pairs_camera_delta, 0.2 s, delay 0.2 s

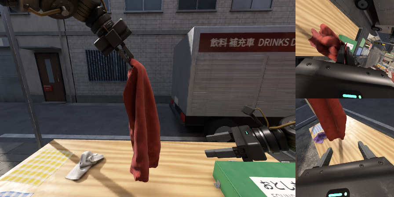R 212 158 372, -77 34 54, 50 -21 84, 80. L -52 -126 394, 59 65 48, 76 -65 -7, 5. Base. Head 0 14. Camera 1380, 0 -97 -24

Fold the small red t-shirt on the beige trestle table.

R: position x=+0 y=+0 z=+0 | L: position x=+0 y=+3 z=+1 rotation rx=+8.5 ry=+10.7 rz=+8.1 grip=-5 | base forward=+0 left=+0 turn_left=+0.0
